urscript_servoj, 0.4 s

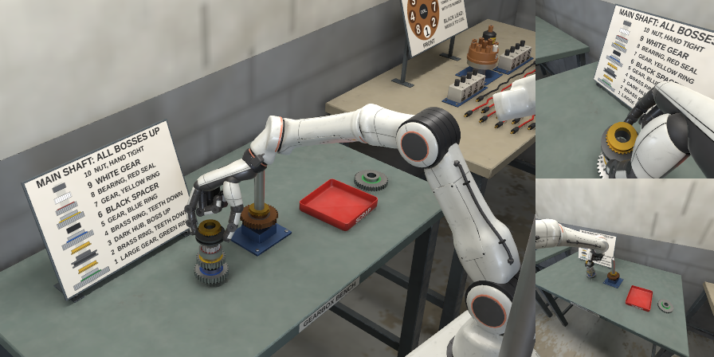R joints -7 31 85 35 55 -61, 708 249 143, -22 36 -91, 85 52 0, 41, tips 21 24 176, 21 109 178, 9 64 90, -14 60 80, -31 60 72. Torso joints 523. Base. Camera -439 1083 1202, 63 -56 -54, -66 -75 1
servoj([-0.1159, 0.5436, 1.4788, 0.6124, 0.9592, -1.0564])
rq_move(177)
set_thumb([0.021, 0.024, 0.176])
set_index([0.021, 0.109, 0.178])
set_middle([0.009, 0.064, 0.090])
set_ring([-0.014, 0.060, 0.080])
set_little([-0.031, 0.060, 0.072])
set_torso([0.523])
set_base([0.000, 0.000, 0.0000])

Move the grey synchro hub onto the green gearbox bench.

servoj([-0.1157, 0.5628, 1.4976, 0.6514, 0.9281, -1.0885])
rq_move(206)
set_thumb([0.025, 0.055, 0.169])
set_index([0.025, 0.077, 0.171])
set_middle([0.010, 0.063, 0.090])
set_little([-0.030, 0.059, 0.072])
set_base([0.000, 0.000, 0.0003])
